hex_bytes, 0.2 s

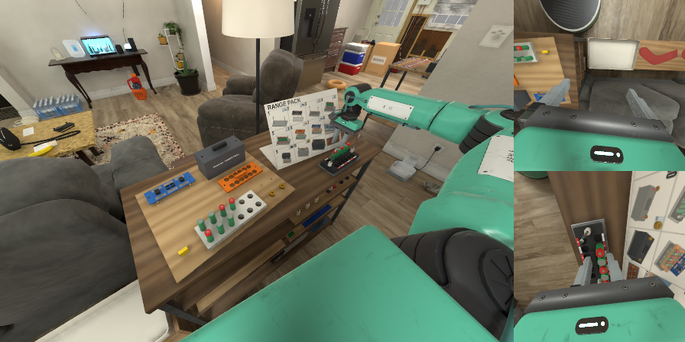R 362 465 644, -1 100 0, -59 0 81, 30. L -472 232 68, 0 100 0, -89 0 -46, 110. Base. Head -28 45. Camera 599, 0 71 71, 100 0 0

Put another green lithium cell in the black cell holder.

9857FD665800800800BAD800800800800800800000800800800800800
